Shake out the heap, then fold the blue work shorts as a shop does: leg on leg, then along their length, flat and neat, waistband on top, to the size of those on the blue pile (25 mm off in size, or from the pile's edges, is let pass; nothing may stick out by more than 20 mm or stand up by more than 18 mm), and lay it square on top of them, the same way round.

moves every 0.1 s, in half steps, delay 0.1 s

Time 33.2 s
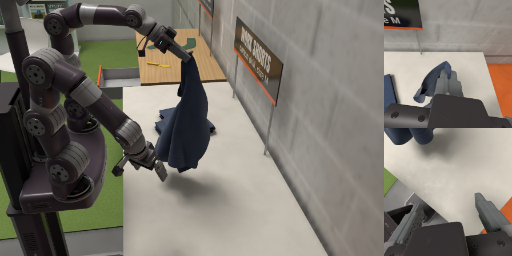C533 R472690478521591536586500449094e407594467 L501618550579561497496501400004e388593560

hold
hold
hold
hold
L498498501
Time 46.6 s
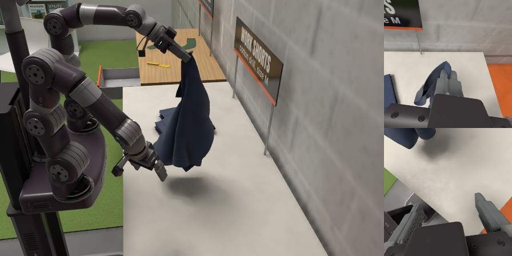C533 R472690478521591536586500449094e407594467 L501618550579561497496501400004e388593560

hold
hold
hold
hold
hold
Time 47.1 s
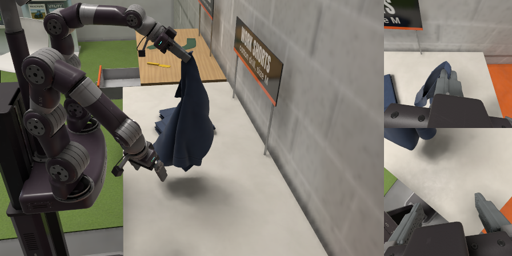C533 R472690478521591536586500449094e407594467 L501618550579561497496501400004e388593560

hold
hold
hold
hold
hold
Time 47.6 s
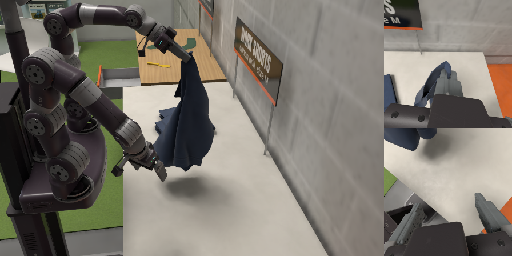C533 R472690478521591536586500449094e407594467 L501618550579561497496501400004e388593560

hold
hold
hold
hold
hold
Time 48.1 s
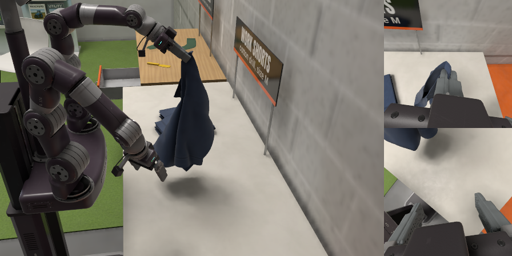C533 R472690478521591536586500449094e407594467 L501618550579561497496501400004e388593560

hold
hold
hold
hold
hold
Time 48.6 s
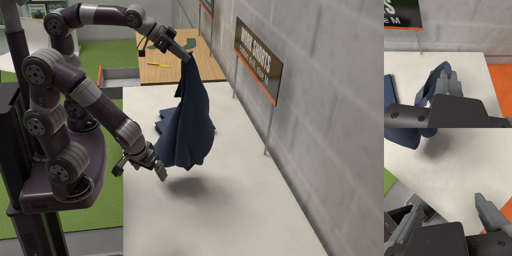C533 R472690478521591536586500449094e407594467 L501618550579561497496501400004e388593560

hold
hold
hold
hold
hold
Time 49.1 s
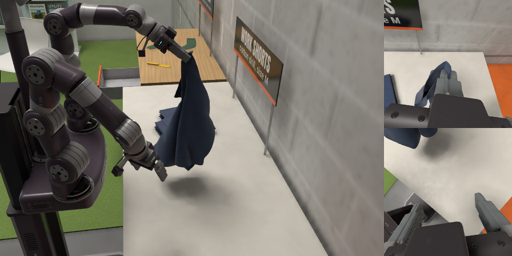C533 R472690478521591536586500449094e407594467 L501618550579561497496501400004e388593560

hold
hold
hold
hold
hold
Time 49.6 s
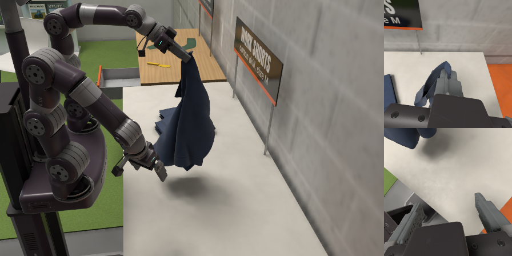C533 R472690478521591536586500449094e407594467 L501618550579561497496501400004e388593560

hold
hold
hold
hold
hold
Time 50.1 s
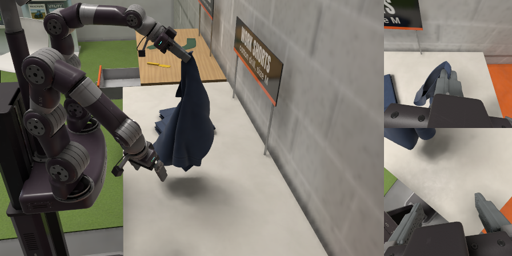C533 R472690478521591536586500449094e407594467 L501618550579561497496501400004e388593560

hold
hold
R504502494497502499500
R514508481491504499500
R528518463482508499500
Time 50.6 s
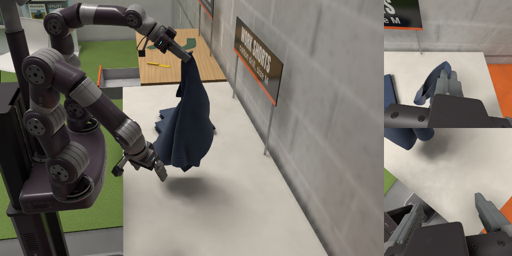C533 R472690477522591536586499449094e407594467 L501618550579561497496501400004e388593560

R547524445473512496500
R569526429466514490500
R592522422462514481500
R615516426460514471500
R640508440465510460500
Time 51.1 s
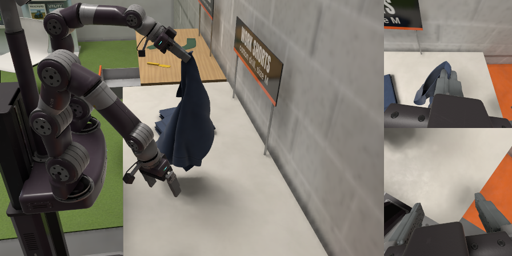C533 R487696462530595511580481443094e419595465 L501618550579561497496501400004e387593560

R660500470475502450500
R670494511491492441500
R666492560510478438500
R649494608528464441500e596556502 Le500498500
R618502653546452454500e595566505
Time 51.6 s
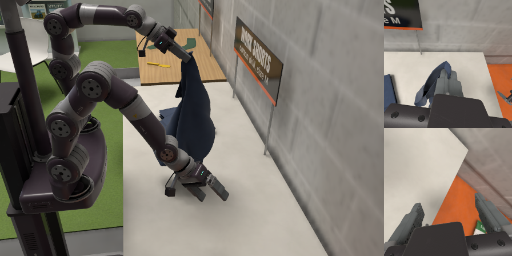C533 R528697459567574499563442449094e443602463 L501618550579561497496501400004e387593560

R581514674558442468500e598578504
R541528671561434484500
R502542650559432498500
R467550627555432513500
R436556603548434524500
